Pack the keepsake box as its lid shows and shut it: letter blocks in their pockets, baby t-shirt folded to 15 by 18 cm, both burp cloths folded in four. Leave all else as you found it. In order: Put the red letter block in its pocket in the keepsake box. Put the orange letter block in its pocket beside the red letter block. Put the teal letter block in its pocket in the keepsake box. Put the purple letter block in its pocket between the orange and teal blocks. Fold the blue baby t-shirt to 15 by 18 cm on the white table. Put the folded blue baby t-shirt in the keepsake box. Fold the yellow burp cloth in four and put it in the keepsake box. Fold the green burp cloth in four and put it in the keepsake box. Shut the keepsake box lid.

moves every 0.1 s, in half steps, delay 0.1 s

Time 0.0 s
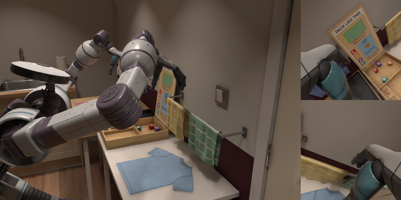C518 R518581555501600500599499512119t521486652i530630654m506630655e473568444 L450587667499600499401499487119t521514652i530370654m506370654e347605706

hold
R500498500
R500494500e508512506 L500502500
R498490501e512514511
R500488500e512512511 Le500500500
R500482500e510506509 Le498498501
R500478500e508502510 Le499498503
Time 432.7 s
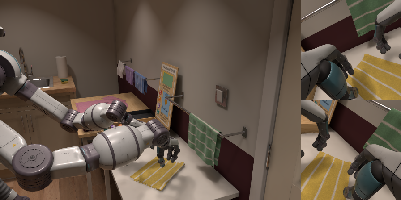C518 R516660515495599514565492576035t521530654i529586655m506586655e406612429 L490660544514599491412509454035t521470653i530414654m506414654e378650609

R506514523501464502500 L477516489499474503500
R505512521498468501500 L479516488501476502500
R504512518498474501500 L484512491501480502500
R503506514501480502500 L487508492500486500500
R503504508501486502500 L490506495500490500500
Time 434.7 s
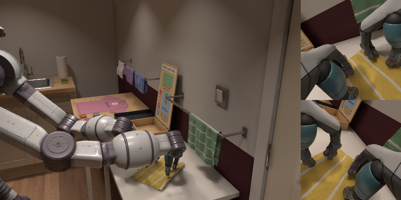C518 R520675521487599511538495593035t521530654i529586655m506586655e415613454 L496676535513599493426505433035t521470653i530414654m506414654e380651591

R501518502 L500520500
R500510500 L499510498
hold
hold
hold
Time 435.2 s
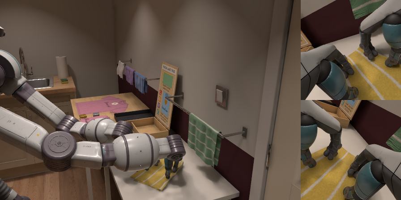C518 R520679521488599511538495593035t521531653i529586655m506585654e415614456 L496680535514599493426505433035t521470653i530414654m506414654e379652591

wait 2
L503504501
Rm499501501 L503506501
L502508499
R502506499
Rt500499499
L503506501
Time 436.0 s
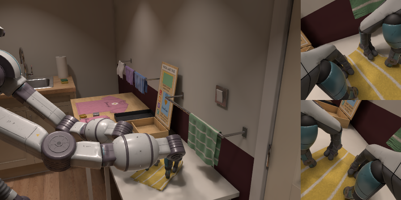C518 R520679521488599511538495593034t521531653i529586655m505585655e415614456 L496681535514599492426505433035t521470653i530414654m506414654e379652591

R500506500
R500506500m500502500 L503508501
hold
Rt500499501 Lt501500501
R502506499i500498499m501500500
Rt500503500i500496499m501498500
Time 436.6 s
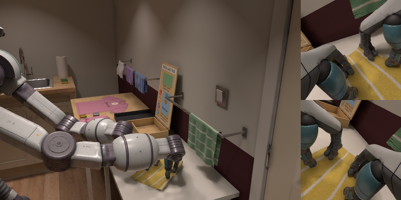C518 R520679521488599511538495593035t521531653i529586655m505586654e415614456 L496680535514599492426505433035t521470653i530414654m506414654e379652591

Rt501507499i500494499m500497500 L502508499
R500508500t501505499
Rt500502500i500498500
Rm500499500 Lt501501500
Rt500498500
Lt500499500
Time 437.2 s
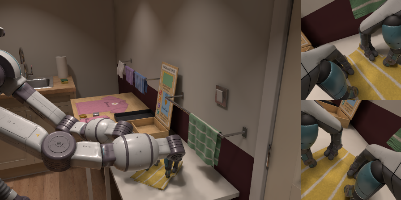C518 R520680521488599511538495593026t522535652i529580654m506583654e415614456 L496680535514599492426505433034t521469653i530414654m506414654e379652591

Rt500506499i500496499m500497500 L503508501498500501500t500495500i500504500m500504500
Rt501516496i500490497m500493498 L503508501497500503500
Rt502524493i500485495m500491497 L501508504t500495500i500505500m500505500
R502506499t502520494i500487497m500492498 Lt500495500i500505500m500505500
R502504499i500492498m500495499 L501508502t500495500i500505500
R500504500i500493499m500495500 Lt500495500i500505500m500505500
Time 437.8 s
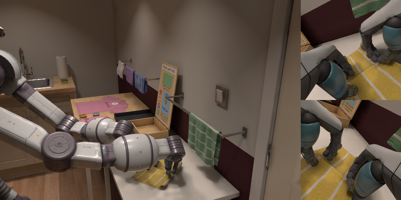C518 R520680521488599511538495593000t523553648i529569650m506575651e415614456 L496681535512599490426503433025t522464654i530419655m506419654e379652591

R500506500t501508497i500491497m500495499 Lt499495500i500505500m500505500
Rt501509497i500490497m500495500 Lt499495499i500505500
R501506497t501511497i499490497m500495500 Lt499494499i500505500m500505500
R501508497t501511496i499489496 Lt500495500i500505500m500505500
Rt501513496i499488496m501495499 L501510502i500505500m500505500
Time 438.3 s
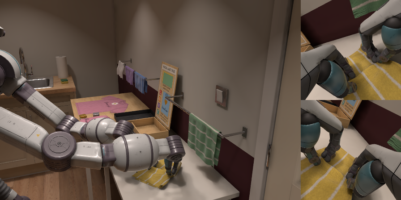C518 R520680522488599511537494593000t523555648i530567652m506570652e415614456 L496681535513599491426503433010t522457653i530428655m506425654e379652591

Rt502513495m501494499 Lt500496500i500506500m500505500
Ri500487495 Lt500494500i500506500m500499500
R501508496t502515494i500486495m500493498 Li500507499m500499500
Lt500496499i500505499m500501500
Lt501485494i499513495m500507498
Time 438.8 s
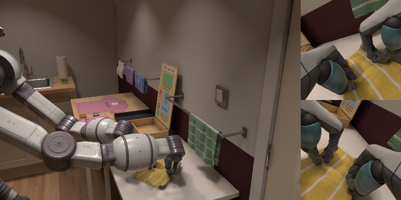C518 R520680522488599511537494593000t523554649i530567653m506568652e415614456 L496681535513599491426503433003t522454655i530432656m506428654e379652591

Rt502516494i499486494m500494498 L501510502t502474490i499520492m500511497
Lt503468487i499523490m500511496
Ri499486494m500494498
Rt502517493i499485494
R503508497m501493498
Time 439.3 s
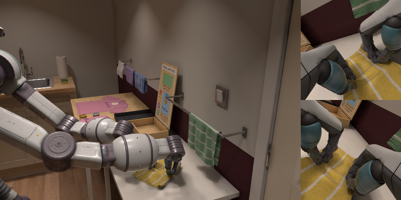C518 R520680521488599511537494593000t522554650i530566653m506567652e415614456 L496681535513599490426503433000t521452654i527433655m506434653e379652591

hold
hold
R501504497498500501500t502518492 L501504502
R501498497i499484493 L500498500
R501490497497500503500m500493497 L500490500502500499500
R501480497 L500480500
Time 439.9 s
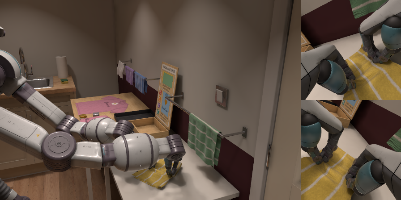C518 R520679521488599510537495593000t523554650i530566654m507566653e415614456 L496680535513599490426503433000t521452654i527433656m506435653e379652591

R500474500 L498474501
R498476501 L500474500
R498478501 L499478498
R498478501 L500478500
R500478500 L500478500502498499500
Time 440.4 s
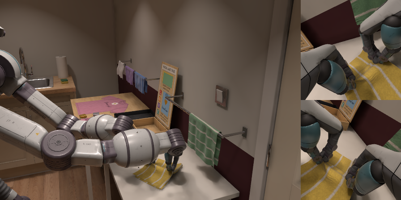C518 R520673521487599509537496593000t523554650i530566654m506566653e416612454 L496674535513599491426504433000t521452654i527433656m506435653e380650591

R500478500502500499500 L500478500
R500478500 L499478498
R499482498 L500482500
R500488500 L502488499
R501492502 L503492501
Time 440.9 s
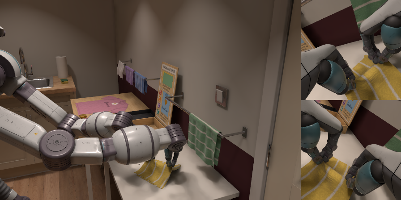C518 R520667521487599510537496593000t523554650i530566654m506566653e416610452 L496668535514599492426505433000t521452654i527433656m506435653e382649590

hold
hold
hold
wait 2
R499488498499502498500 L500488500500502500500e505494509
R497474499 L500474500
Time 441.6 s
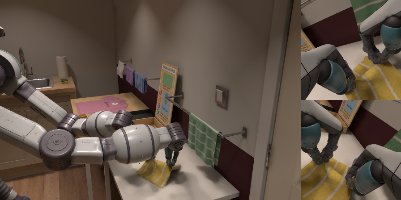C518 R520666521487599510537496593000t523554650i530566654m506566653e416610452 L497667535514599492426505433000t521452654i527433656m506435653e382648590

R497458499502504499500 L499458503502502499500
R498452501e498480477 L498452501502504499500
R494448502502504499500e499482473 L498446507502504499500
R490448508502506499500e495488472 L496448514502506499500
R485454512504510499500 L492452520501510497500
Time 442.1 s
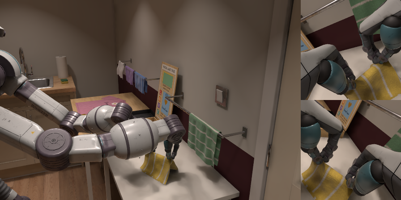C518 R519656521489599511540494591000t523554650i530566654m506566653e415607446 L497657536514599493424506435000t521452654i527433656m506435653e385645592

R482454515503514497500 L490454525503514497500
R477458519503516497500 L487458530504516499500
R476458521503516497500 L486458532504516499500
R473462526504516499500 L485462535503516497500e495494553
R473466531506516498500 L483466538503516497500
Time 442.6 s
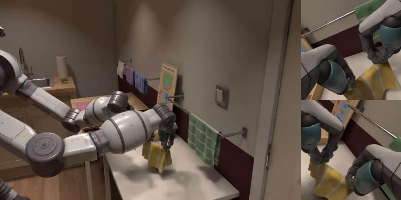C518 R514644525493599514551491586000t523554650i530566654m506566653e412606436 L494645543516599494417510445000t521452654i527433656m506435653e385644601

R471472531505516496500 L483470544503516497500
R469476534503514497500 L482474545501516497500e489494565
R468480536503514497500 L480480545501514497500e486492570
R470482540503514497500 L479482550501514497500
R468488543503514497500 L479488550501516497500
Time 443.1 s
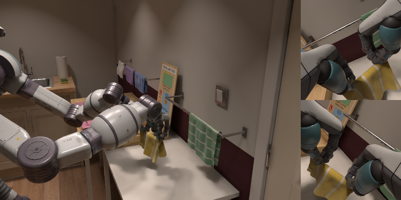C518 R508637533497598518561487578000t523554650i530566654m506566653e409607430 L490637552518598494411514457000t521452654i527433656m506435653e383642617

R468488541503514497500e497498492 L481486549501516497500
R468488541503514497500 L481488549503514497500
R470486540503514497500 L479488550503514497500
R468490541501514497500 L479490550501514497500
R468490543501514496500 L479490550501514497500
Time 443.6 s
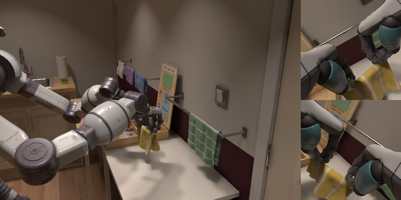C518 R499633545503598521571483568000t523554650i530566654m506566653e408607429 L484634566520598494406518471000t521452654i527433656m506435653e375643632

R469492545502512495500 L480492551501512497500e469494557
R472494546503512497500 L479494550501512497500
R472494546501510497500 L482494551501510497500
R472496548499508498500 L482496551501508497500
R474500547499506498500 L480498551501508497500
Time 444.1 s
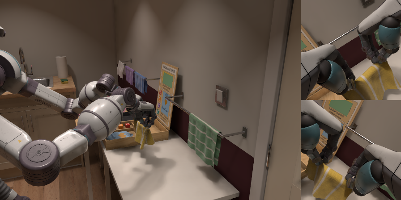C518 R491630557509597522578479559000t522554650i530566654m506566653e408611433 L478631580522597493404521482000t521452654i527433656m506435653e367642646

R475500549501506497500e510508528 L482500551
R478500541501506497500e509506525 L484500546499506498500
R483500536501504497500e506506523 L485500537
R486500526499504498500 L489502529502504499500
R489500518 L494500519
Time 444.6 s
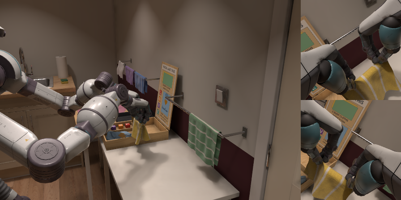C518 R485630568512597522581478555000t522554650i530566654m506566653e410613440 L474631591524597492404523487000t521452654i527433656m506435653e357641656

R495502510 L497502510500502500500
L499500503
hold
hold
hold
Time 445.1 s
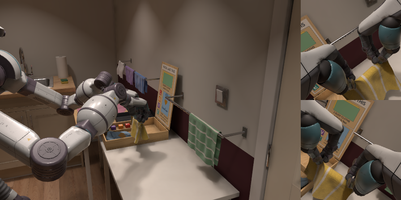C518 R484630571513597521581477554000t522554650i530566654m506566653e411613442 L473631595524597492403523489000t521452654i527433656m506435653e355641659

hold
hold
hold
hold
hold
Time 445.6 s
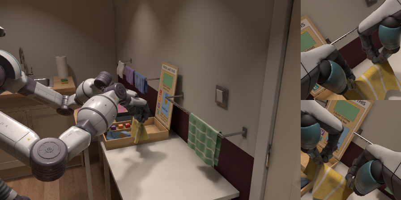C518 R484630571513597521581477554000t522554650i530566654m506566653e411613442 L473631595524597492403523489000t521452654i527433656m506435653e355641659

hold
hold
hold
R495502510 L495500510
R490502520 L492500520
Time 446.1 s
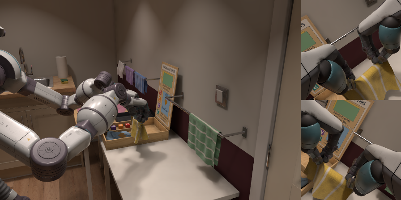C518 R484630571513597521581477554000t522554650i530566654m506566653e411613442 L473631595524597492403523489000t521452654i527433656m506435653e355641659

R486502532 L486502532
R484502539502500499500 L482502540499500498500
R481502543 L482502545
R481502543499500498500 L483502544e466488535
R483500542 L483502542502500499500
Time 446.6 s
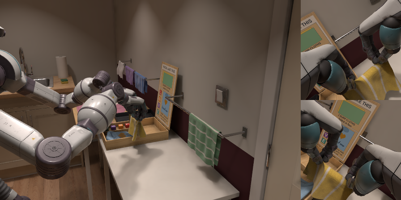C518 R480631580513597522581477554000t522554650i530566654m506566653e412616448 L469632604525597492404524488000t521452654i527433656m506435653e349640664

R483502542 L483502542
R483504542e507504532 L482504540
R483504542501500497500e507504532 L483504542
R483504542e505506532 L483504544
R483508542e504508535 L483508542499500498500
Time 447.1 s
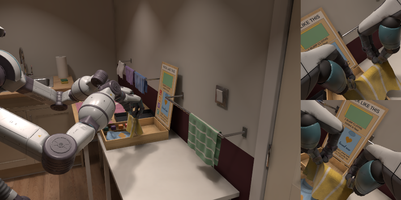C518 R475632592515596522581476554000t522554650i530566654m506566653e414617457 L464632615525596493404525489000t521452654i527433656m506435653e340637672

R485508541e504508535 L485508541
R485510541e502510535 L485512541
R485512541501500497500e501510534 L485512543502500499500
R485514543 L485512543
R489518540 L487516541501500497500
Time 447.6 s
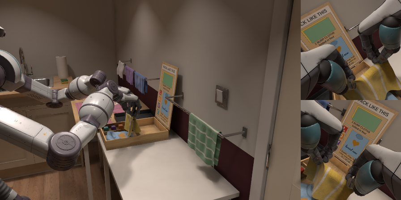C518 R471634603515596523581475553000t522554650i530566654m506566653e415619466 L460635626527596493404526489000t521452654i527433656m506435653e329635679

R490518539 L490520539
R496522537501500497500 L496524537
R501528534 L501528534501500497500
R510534528501502496500 L511532530
R517532526 L517530526501500496500
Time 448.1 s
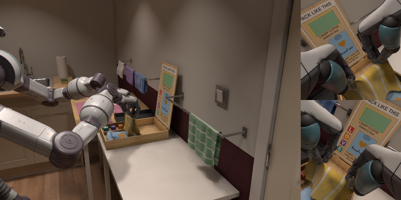C518 R470640612517596523580473553000t522554650i530566654m506566653e414623474 L459641636528596494404527489000t521452654i527433656m506435653e320633683

R526528521502500495500e497504516 L526528521501500496500
R533522516 L533524516502500495500
R536520513502500495500 L537522515502500495500
R538522512502500495500 L536522513502500495500
R536524513502500495500 L536522513502500495500
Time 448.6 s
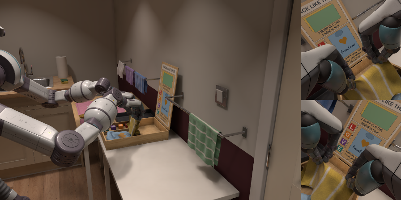C518 R477646617520595524580470553000t522554650i530566654m506566653e413624480 L466647641531595495405531489000t521452654i527433656m506435653e321636681

R534524513502500493500 L534524513502500495500
R534526512502500493500 L534526513502500493500
R534528512502500493500 L534526512502500493500
R534528512504500494500e499504515 L534526512502500493500
R534528512504500492500 L534528512502500493500
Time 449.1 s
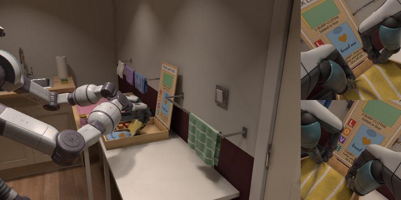C518 R486653621524594525578466552000t522554650i530566654m506566653e412626484 L476654644536593496407535490000t521452654i527433656m506435653e325639677

R534528512504500492500 L532530512504500492500
R532528512504500492500 L532528512504500492500
R533528510504500492500 L532528512502500493500
R532528512502500493500 L534526512504500492500
R534526512502502493500 L534526513504500492500
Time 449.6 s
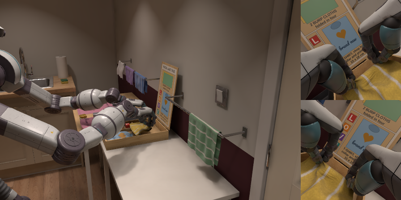C518 R496661624530591528575459552000t522554650i530566654m506566653e411628489 L486662648541591498409541491000t521452654i527433656m506435653e329643673

R534526512504502492500 L534526512502500493500
R534526512504500492500 L534524513502500493500
R534524513502500493500 L534522513504498492500
R534518512502500493500e501492527 L531520510502498493500
R529514509e502492523 L527516510501500496500
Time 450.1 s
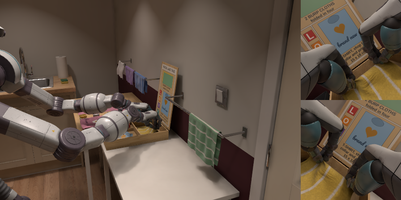C518 R506668628535589530573454550000t522554650i530566654m506566653e409629497 L495668651547588501412547492000t521452654i527433656m506435653e334646668

R523510505e500494519 L520510510
R513508506e497498516 L515508506501500497500
R508504504501500497500e498500507 L507504502
Re498502501
hold
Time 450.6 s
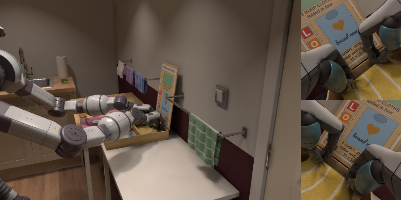C518 R510670629537588531572452550000t522554650i530566654m506566653e410627502 L499671653548587501413548492000t521452654i527433656m506435653e337646666

hold
hold
R499506498 L502508499
R501514497 L501514497
R503518497 L501518497
R503514497 L503514497
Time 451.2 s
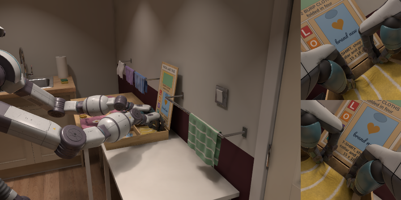C518 R510671629538587531572452550000t522554650i530566654m506566653e409628502 L500672652549587501413548492000t521452654i527433656m506435653e337647665

R501508497t502516493i499486494m500494497
L500504500
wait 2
Rt501510496i498490496m501496498
Rt501507498i499492497m501498499 Lt504472488i502522491
Rt500501500i499499499m500502500 Lt503483493i502512495m500500499
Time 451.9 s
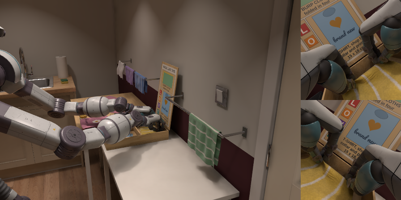C518 R510673628538587531572452550000t522554650i531566654m506566653e408629502 L500674652549587501413549492000t521452654i527433656m506435653e337647664

Rt499489502i500507500m500510501 Lt501501498i502493500m500491501
Rt499484503i500512501m500513502 Lt499511500i501487500m500487501
Rt500485502i500511501m500514502 Lt499513500i501485500m500488501
Rm500512502 Li500492499m500493501
Rm500510501 Lt500504500i500498499m500498500
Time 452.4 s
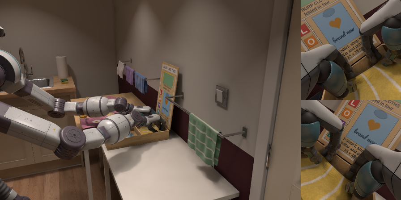C518 R510673628538587531572452550011t521542653i530575654m506572653e408629502 L500674652549587501413549492012t522457653i530425655m506424654e337647664

Rm499509502
Li500501500
hold
Rm500503501
R500498500m500502501 L499496498
